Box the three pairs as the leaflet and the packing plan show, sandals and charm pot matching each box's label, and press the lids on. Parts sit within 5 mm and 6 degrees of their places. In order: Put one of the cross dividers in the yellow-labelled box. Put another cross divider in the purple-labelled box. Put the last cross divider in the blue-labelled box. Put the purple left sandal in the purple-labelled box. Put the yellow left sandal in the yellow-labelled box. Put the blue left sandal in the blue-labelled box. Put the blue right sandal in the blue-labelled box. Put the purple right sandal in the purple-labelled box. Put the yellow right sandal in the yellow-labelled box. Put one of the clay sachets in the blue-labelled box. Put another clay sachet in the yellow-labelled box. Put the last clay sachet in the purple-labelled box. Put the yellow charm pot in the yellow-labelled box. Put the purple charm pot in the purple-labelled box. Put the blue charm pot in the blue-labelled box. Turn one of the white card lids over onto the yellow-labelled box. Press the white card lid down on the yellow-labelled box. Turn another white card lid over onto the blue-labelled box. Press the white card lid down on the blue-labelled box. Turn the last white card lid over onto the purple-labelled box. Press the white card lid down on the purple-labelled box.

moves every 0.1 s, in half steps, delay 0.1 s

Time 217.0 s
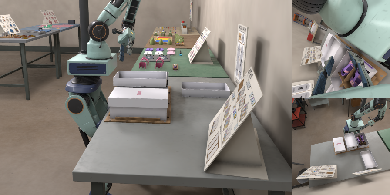C516 R472573726498557418434561544060e492468728

hold
R503498499
R518494520
R535490547499498497500
R541490570491488490500e514534555
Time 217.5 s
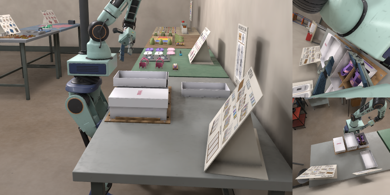C516 R474572730499557418434561544060e493469730

R536492586485476479500e509550596
R520494599480462468500e484556630
R505496599480454459500e457558642
R488498592486448455500e431552634
R477502583490446455500e395532621
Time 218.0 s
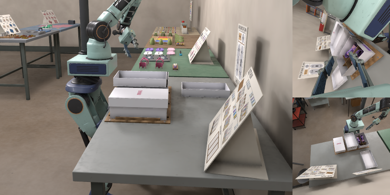C516 R481570752530543415441579519060e490481755

R469510567496446457500e366514603
R468520552501444461500e354510583
R465534544505442465500e347522570
R457548543511442468500e338538560
R448562544514442471500e325554548
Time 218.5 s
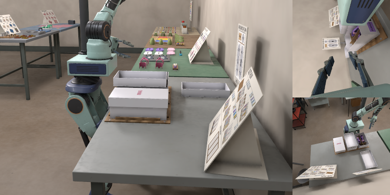C516 R473574769580517443475596493060e455488782

R446570543517442474500e341574535
R451568536515450480500e399590530
R461558527511462489500e459586527
R479534515506480496500e485550516
Re498516506
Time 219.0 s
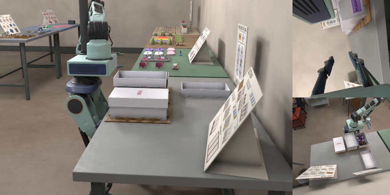C516 R460592780599500488500600499060e422510793

hold
hold
hold
hold
Re516506504
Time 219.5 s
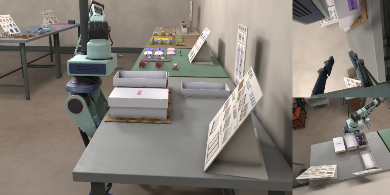C516 R459593780600500491500600500060e422512793

Re529510508
R502500501500498500500
R500500500
hold
hold
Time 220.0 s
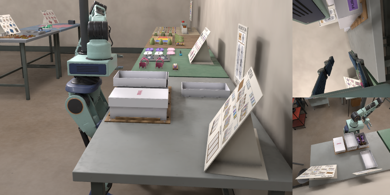C516 R459593780600500491500600500060e425513794

hold
hold
B500498500
B500495500
B500491500
B500488500
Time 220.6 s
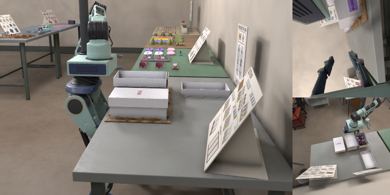C516 R459593779600500491500600500060e425513793

B500485500
B500483500
B500480500
B500477500
B500474500
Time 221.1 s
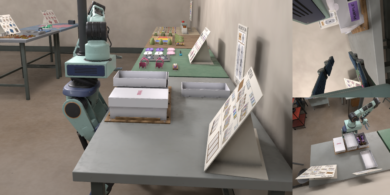C516 R458593770600500491500600500060e424513785

B501473500
B501471500
B500468500
B500467500
B500465500
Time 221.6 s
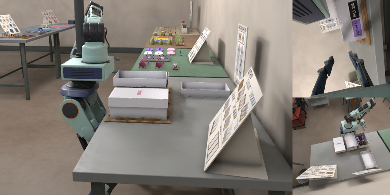C516 R457593753600500491500600500060e423513769

B500464500
B500463500
B500462500
B501461500
B501461501
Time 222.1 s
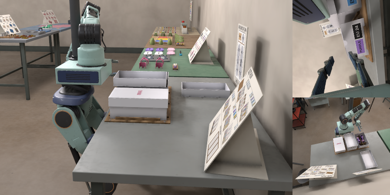C516 R455593733600500491500600500060e421513749

B500461501
B500461500
B500462500
B500463500
B500464500
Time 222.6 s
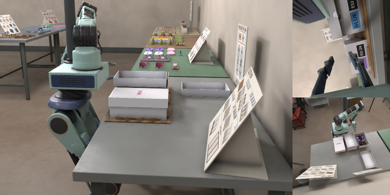C516 R454593712600500492500600500060e419513728

B500464500
B501466500
B501468500
B500469500
B500471500
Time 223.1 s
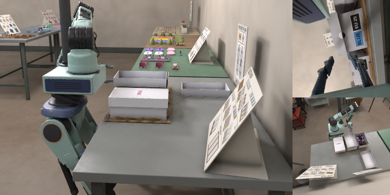C516 R452593693600500492500600500060e418513709

B500473500
B500477500
B500479500
B500481500
B500484500
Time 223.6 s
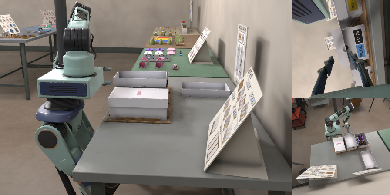C516 R451593680600500492500600500060e417513695

B500487500
B500490500
B500493500
B500496500
hold
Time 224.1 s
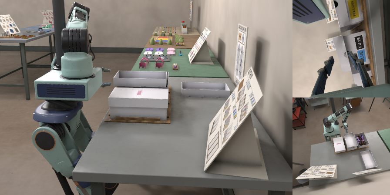C516 R450593674600500492500600500060e416513688

hold
R515504506e493494497
R530508512502500501500e485488494
R536506508e483488493
R533502503
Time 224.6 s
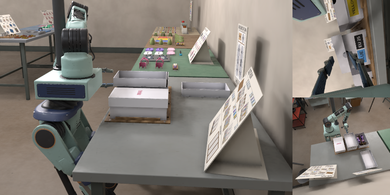C516 R455594675600500491500600501060e414512687

R520500499
hold
hold
R500500500500500500479
R500500500
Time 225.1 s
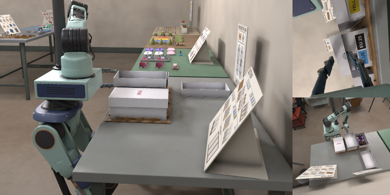C516 R458594675600500492500600501060e415510686

hold
hold
hold
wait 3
R500480500491500501500e489478489
R500462500480500501500
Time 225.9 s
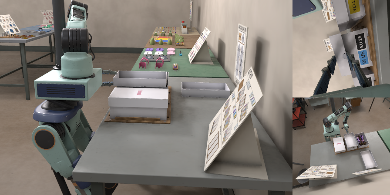C516 R458594675600500492500600501041e415510687

R500454500459500505500e501452481
R502458501439500508500e505454483
R502460501429500506500e505460483
R503464499424502506500e505464483
R503466499424502506500e500466483
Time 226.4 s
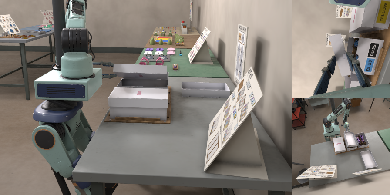C516 R459583675600502492495591458041e415498682

R502470501424502506500e498470484
R500474500424502506500e503478488
R502478501424502506500e504484491
R502484501422502505500e499490493
R502490501422502505500e497498497
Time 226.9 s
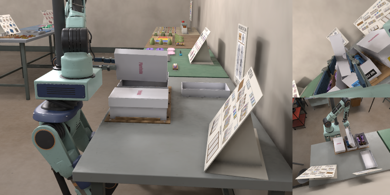C516 R459575675599502489489540409041e416490677

R500496500425502504500e500506504
R501502498425502504500e497510507
R502510501422502505500
R502514501422502505500e495522511
R502520501422502505500e494528515
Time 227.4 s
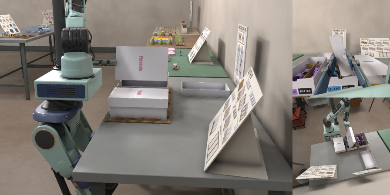C516 R459575675599499487487469406041e416492678

R500524500425502504500e493532517
R502528501422502505500e499538519
R502532501422500505500e495540517
R502536501425500504500e499544519
R502536501428502503500e495544517
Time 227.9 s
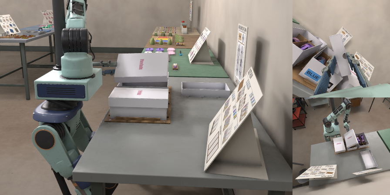C516 R460582675599495488489413452041e414501683

R502532501438502503500e495536513
R502524501454500503500
R501514498473500502500
hold
R500500500
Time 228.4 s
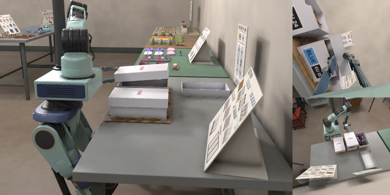C516 R460589675599492491492400500041e414511686

hold
hold
R499504502
R498510504
R501516503
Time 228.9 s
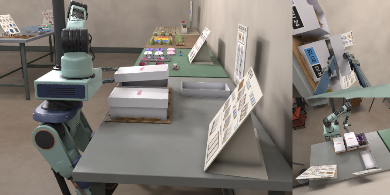C516 R460590675599492491492400500041e414511686

R500522500498500499500
R500526500
R500524500
R504516500
R509510499501500503500
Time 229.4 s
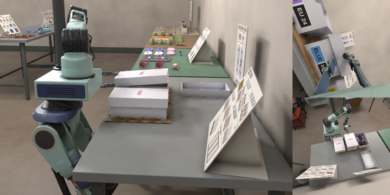C516 R460596676599492491492400501041e413517688

R507506499501500507500e499490497
R504506500501500509500e491482494
R504504500501500507500
R504506500500500506500
R503512499500500504500
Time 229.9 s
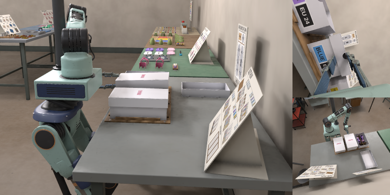C516 R461598675600498491498400500041e413515687

R502520501
R500524500
R500522500499502502508
R500512500
R500504500500500500500
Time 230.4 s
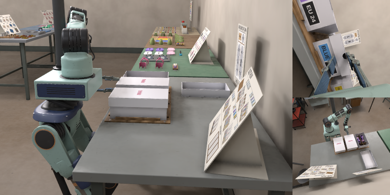C516 R461603675600500490500400500045e413518688

hold
hold
hold
R473492502502504501500e504496500
R452480502507510505480e498480495
R463468500520526510500e502442486
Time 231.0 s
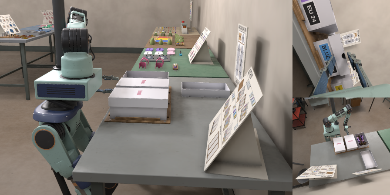C516 R459602676599500489500400499049e413518688

R484456498532544517500e523410475
R497448497540554518500e550400468
R499444497543556517500
R503446497544556514500
R506450496543556511500
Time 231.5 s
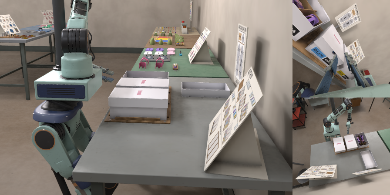C516 R454589675584525452507407463029e426491678

R512456496542554508500
R516460498543556506500
R523466496542556504500
R527474496540556501500
R534480496541558499500
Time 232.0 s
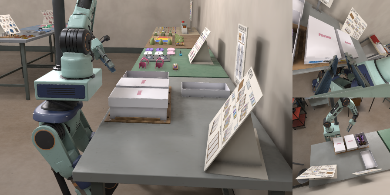C516 R458577674549555432483430431029e440473663

R540486497541556499500
R546492497542558498500
R549498496540558497500
R553502498539558494500
R555502498538558492500
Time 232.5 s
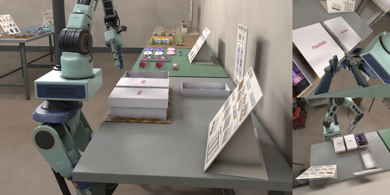C516 R471575673514580442442460430029e449462646

R553504498538558492500
R553508498538558492500
R555510498536560491500
R553510498537560489500
R552512499535558488500
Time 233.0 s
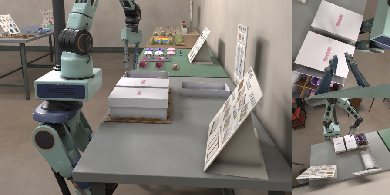C516 R484577673497595468410484460029e452457634

R550514499535558488500
R546514499531550489500
R535510499523540490500
R520506499513522494500
R506502500503506497500
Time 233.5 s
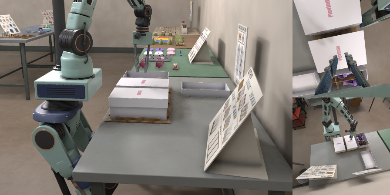C516 R497580672499600500400499508029e452453624

R500500500
hold
R500504500
R503532499
R505558498e526516532
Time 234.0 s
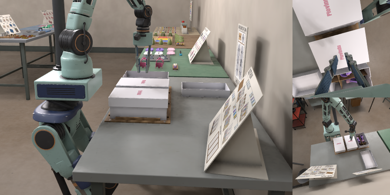C516 R498580672500600500400500509029e451453624

R506556496e524516531
R503542497
R501528498
R498524499
R500524500
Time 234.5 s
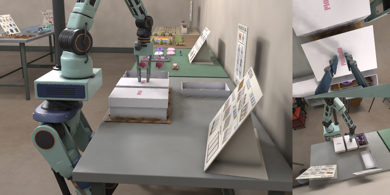C516 R499593671500600500400500509029e457457630

R500530500
R500532500499500502500
hold
hold
R497506501
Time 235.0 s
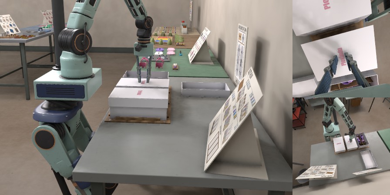C516 R499593671500600501400500509030e458457631

R503478503
R527452519
R554438537
R576456552
R592474565
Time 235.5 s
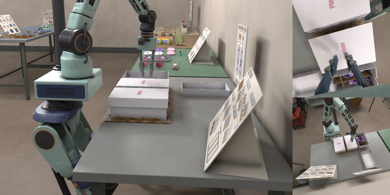C516 R505585675500600500400500509029e457457629

R600488568
R601498569
R597520565
R593542564
R588562559501502498500e561592557
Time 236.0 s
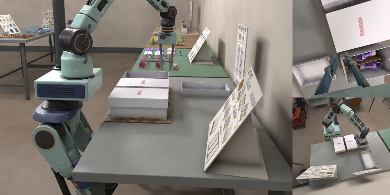C516 R531582693499600500400499509029e474471642

R580572554
R563568547
R550558535
R527532518
R509510506
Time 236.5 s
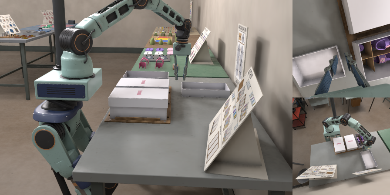C516 R551599707499600499400499510029e489497654

hold
hold
R504514500
R507528499501500498500
R505542498
